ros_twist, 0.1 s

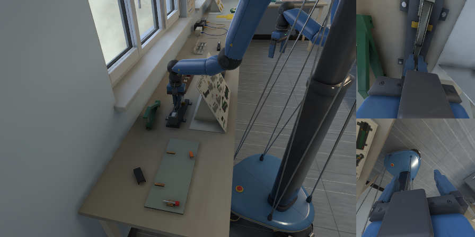R 260 -240 1010, 0 0 -100, 0 -100 0, 94. L 464 319 811, 0 -1 -100, -76 -65 1, 12. Base. Camera -397 892 1501, 66 -44 -61, -59 -81 -6

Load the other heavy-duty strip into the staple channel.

right_twist: {linear: {x: 0.000, y: 0.000, z: 0.000}, angular: {x: 0.00, y: 0.00, z: 0.00}}
right_gripper: {position: 0.094}
left_twist: {linear: {x: 0.002, y: -0.004, z: -0.020}, angular: {x: 0.00, y: 0.00, z: 0.00}}
left_gripper: {position: 0.008}
cmd_vel: {linear: {x: 0.000, y: 0.000}, angular: {z: 0.00}}
